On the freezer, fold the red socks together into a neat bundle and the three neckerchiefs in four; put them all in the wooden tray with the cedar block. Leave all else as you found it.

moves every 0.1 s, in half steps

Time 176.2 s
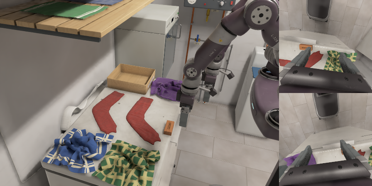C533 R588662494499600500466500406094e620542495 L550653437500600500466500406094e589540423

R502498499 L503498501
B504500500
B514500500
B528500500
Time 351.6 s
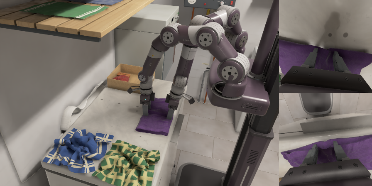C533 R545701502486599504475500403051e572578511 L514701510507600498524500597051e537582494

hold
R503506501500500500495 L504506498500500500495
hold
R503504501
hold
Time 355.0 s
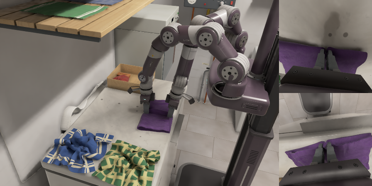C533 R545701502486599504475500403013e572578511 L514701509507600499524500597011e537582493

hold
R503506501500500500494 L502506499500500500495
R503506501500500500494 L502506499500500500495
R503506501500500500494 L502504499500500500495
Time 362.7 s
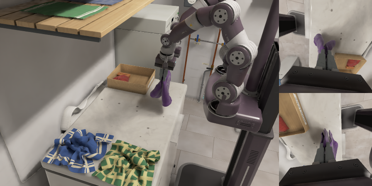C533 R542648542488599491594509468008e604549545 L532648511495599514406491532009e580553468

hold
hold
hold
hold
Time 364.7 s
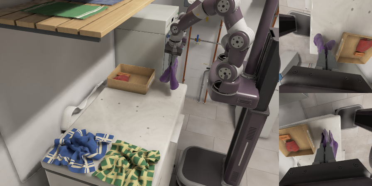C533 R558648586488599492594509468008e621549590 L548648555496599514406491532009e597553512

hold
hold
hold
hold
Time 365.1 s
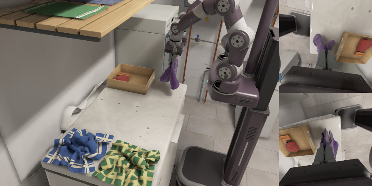C533 R559648587488599491594509468008e621549590 L549648556495599514406491532009e597553512

hold
hold
hold
hold
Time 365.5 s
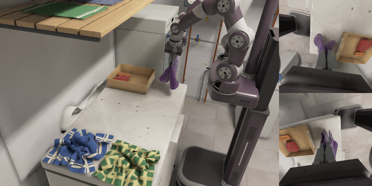C533 R559648587488599491594509468008e621549590 L549648556495599514406491532009e597553512

R489492501502500504500 L488492502502498504500
R475486505502500508500 L473486506504500507500
R467484507503498510500 L467484507503500510500e490494503
R464484509504498511500 L463484507504498511500
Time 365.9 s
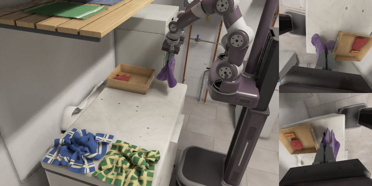C533 R553646588483598493594514468008e620549590 L542646557490598516406486532009e595553513

R462486510504500511500 L461486508505498513500
R460486511505500513500 L460486511505500513500
R458488512505500513500 L457488513505500513500
R457492513505500513500 L455492514505500513500
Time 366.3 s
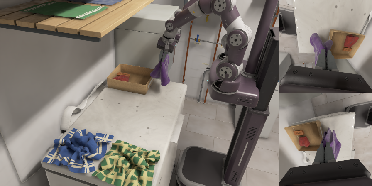C533 R543643590474597496592523468008e617550590 L533643560482596519408477531009e593553514

R454496516505500513500 L452496517505500513500
R451498518505500513500 L451498518506500515500
R449498519505500513500 L451498518506500515500
R449498519506500515500 L451498518505498513500
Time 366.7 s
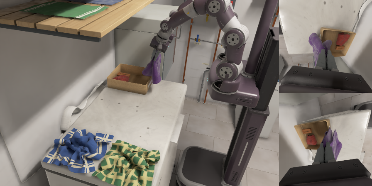C533 R532643595466594500589533469008e611552591 L521643564473594523411467530008e588555517

R449498519506500515500 L449496519505498513500
R447498520506500515500 L446498518506500515500
R446498518505500513500 L446498518505500513500
R446500518504500511500 L445500521505500513500
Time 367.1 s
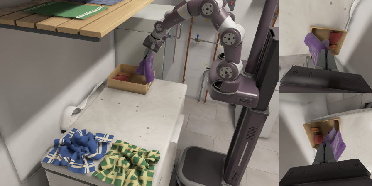C533 R520643599457590503586542471008e605555592 L509643568465590526414458529008e582558520

R444502519504500511500 L445502521505500513500
R447502520505500513500 L446502518505500513500
R449504519505500513500 L446504518504500511500
R449506519504500511500 L448504517504500511500
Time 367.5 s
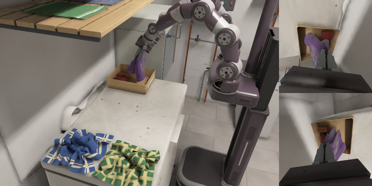C533 R507645603450587505583549472008e598560594 L497645573458586528417451528008e575563524

R448506517504500511500 L451506518504500511500
R450506516504500511500 L451506518504500511500
R452506517503500510500 L452504517503500510500
R454504516502500508500 L454504516504500507500
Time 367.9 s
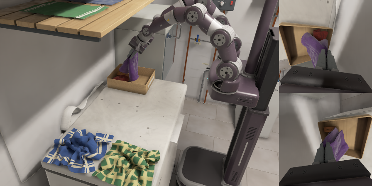C533 R496647607445583507579555474008e590566595 L485647577453583530421445527008e568569527

R454504516501500506500 L454506516504500507500
R456506515501500506500 L456506515
R459508513 L459504516503500505500
R462506514503500505500 L462506514503500505500
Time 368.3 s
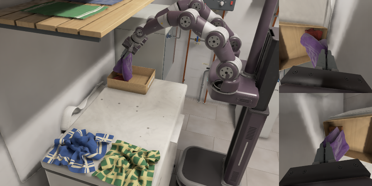C533 R486649611443582508578557474008e584573597 L475649580451581531422443526008e561575530

R464504513503500505500 L466504512501498506500
R467506511500500504500 L467504511501498506500
R471506509500500504500 L470504512
R475504509503500505500 L474506510502500504500
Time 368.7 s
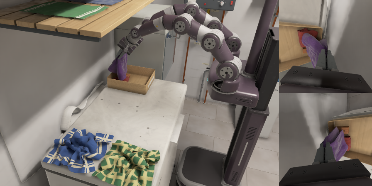C533 R478651613441580508577559475008e578580599 L468650583449580531423441525008e556582533

R485500506 L485502506
hold
hold
L504496498
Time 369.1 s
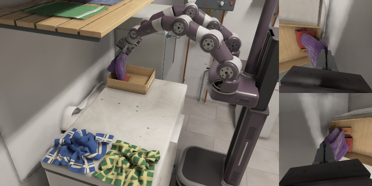C533 R477650614440580509576560475008e577582599 L466651584448579531424440525008e555583533

L502498499501502502500
L502498499
hold
hold
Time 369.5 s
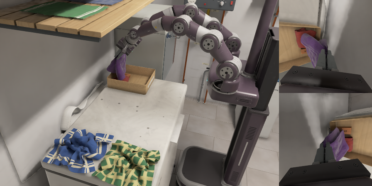C533 R477651614440580509576560475008e577582599 L466651584448579532424440526008e555583533

hold
hold
hold
hold
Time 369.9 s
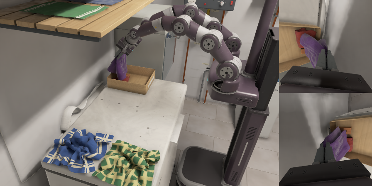C533 R477651614440580509576560475008e577582599 L466651584448579532424440526008e555583533

hold
hold
hold
hold
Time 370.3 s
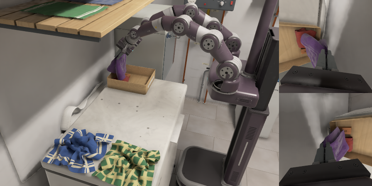C533 R477651614440580509576560475008e577582599 L466651584448579532424440526008e555583533

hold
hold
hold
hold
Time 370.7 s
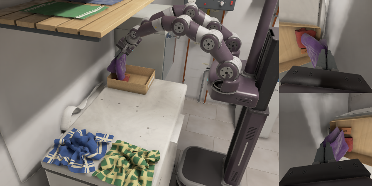C533 R477651614440580509576560475008e577582599 L466651584448579532424440526008e555583533

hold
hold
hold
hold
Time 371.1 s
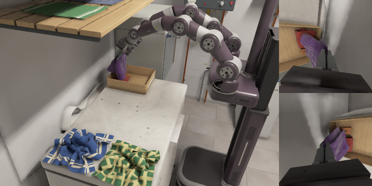C533 R477651614440580509576560475008e577582599 L466651584448579532424440526008e555583533

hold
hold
R506506499498502501500 L506506499500500500500
R512516498497502499500 L511516496499500498500
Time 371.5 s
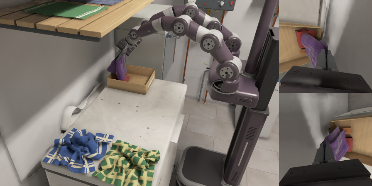C533 R477652614440580509576560474008e577582599 L467652583448580532424440526008e555583533

R516522496498500496500 L516520496499500498500
R518522495498500496500 L518520495498502496500
R520524496498500496500 L519522494498502496500
R522524495497500495500 L521524493500500496500
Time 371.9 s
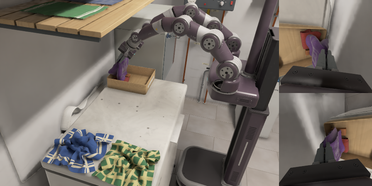C533 R481658613443582507578557473008e577582599 L470657582451581531423443527008e555584533

R523522492497502495500 L524522494499500494500
R527522492499500494500 L527522492498500492500
R529520491498500492500 L531522490496500493500
R533522489498500492500 L533520489496500493500
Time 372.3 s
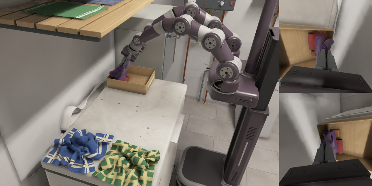C533 R486663611447585506581552472008e578581599 L476663581455584530420447528008e556583533

R534522488498500492500 L533520489498500492500
R534520488496500493500 L534522488498500492500
R534522488496500493500 L534522488497500490500
R533524489497500490500 L533524489497500490500
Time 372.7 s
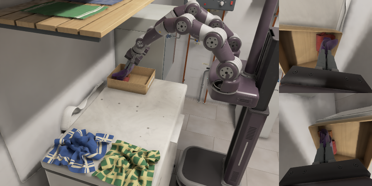C533 R494668609452588504583547471007e579579598 L483668578461588528416453529008e558582532

R531526490496500489500 L529526491495500491500
R528526489497500490500 L528526489494500489500
R527526492497500490500 L528526489496500489500
R526524490496500489500 L526524490497500490500
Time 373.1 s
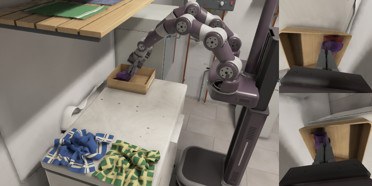C533 R499674607459591502587540470007e579580598 L489674576467591525413460530008e558582532

R525524491496500489500 L525524491497500490500
R523524492497500490500 L523524492497500490500
R521524493497500490500 L521524493497500490500
R521522493496500493500 L521522493497500490500
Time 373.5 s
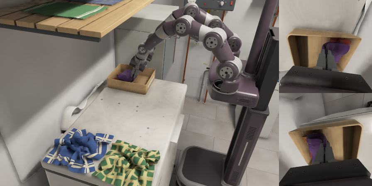C533 R504680605465594499589533469007e578582598 L493680575473593523411467531008e557584533

R518518495497500495500 L518520492496500493500
R516516496499500494500 L515516494497500495500
L510510497
R505502497499500498500
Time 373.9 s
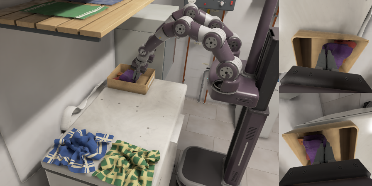C533 R506683604468595499590530468007e577583598 L496683574476595522410470532008e557585533

L504498498499500498500
hold
hold
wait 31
R508504498499500498500 L510504497499500498500
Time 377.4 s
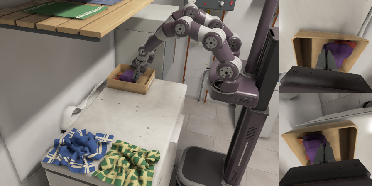C533 R506683604468595498590529468007e577583598 L496683574476595522410470532008e557585533

R516510496498500496500 L515510494500500496500
R520514496499500494500 L519514494499500494500
R520518496499500494500 L519518494498500492500
R520520496499500494500 L519522494496500493500
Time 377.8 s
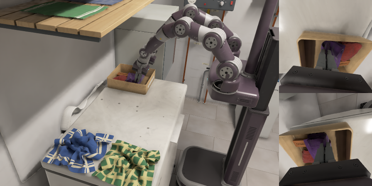C533 R510687603472596497591526468007e577584598 L499687572480596521409474532008e557586534

R519522494498498492500 L519522494496500493500
R519522494498498492500 L519522494498500492500
R518520495496500493500 L518522495498500492500
R515518494496500493500 L515520494498500492500
